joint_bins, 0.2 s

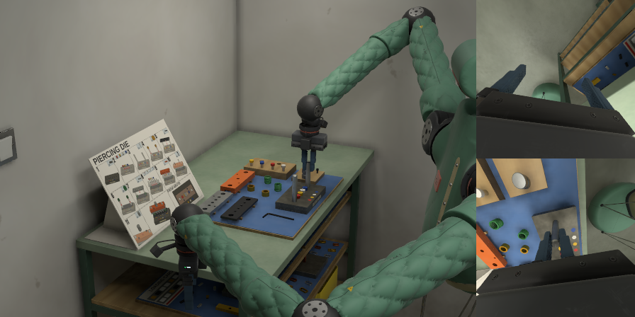R joints 11 118 -26 136 100 -61 -31, 453 -515 110, 0 0 -100, -91 41 0, 15. L joints 71 33 -75 95 74 -96 59, 814 91 -3, 0 0 -100, 0 -100 0, 110. Torso joints 586. Base. Camera 682 1643 960, 0 -94 -35, -100 0 0

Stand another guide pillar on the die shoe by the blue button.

128 128 128 128 128 128 128 61 128 128 128 128 128 128 128 255 128 128 128 128
